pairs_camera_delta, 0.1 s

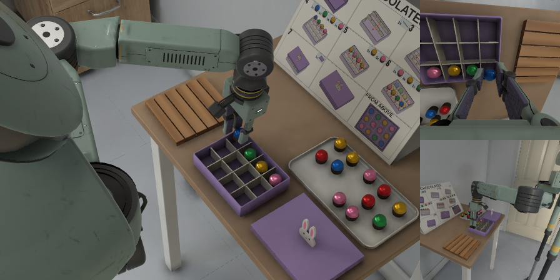R 61 -21 1302, -8 55 83, -57 -71 41, 25. Base. Camera 1054, 0 -64 -76

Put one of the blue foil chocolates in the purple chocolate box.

position x=+0 y=+7 z=+10 rotation rx=+0.1 ry=+0.1 rz=+0.0 grip=-2 | base forward=+0 left=+0 turn_left=+0.0
